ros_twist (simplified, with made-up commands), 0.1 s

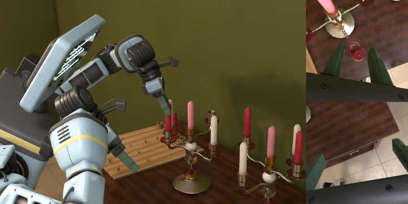R 401 -179 354, 54 20 -82, 34 -94 0, 110. L 517 168 341, 38 0 -93, -3 -100 -1, 37. Base. Camera 493 -1256 928, -2 93 -37, 100 0 -4

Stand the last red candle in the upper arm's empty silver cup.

right_twist: {linear: {x: 0.000, y: 0.000, z: 0.000}, angular: {x: 0.00, y: 0.00, z: 0.00}}
right_gripper: {position: 0.110}
left_twist: {linear: {x: 0.011, y: 0.044, z: 0.165}, angular: {x: 0.00, y: 0.00, z: 0.00}}
left_gripper: {position: 0.037}
cmd_vel: {linear: {x: 0.000, y: 0.000}, angular: {z: 0.00}}
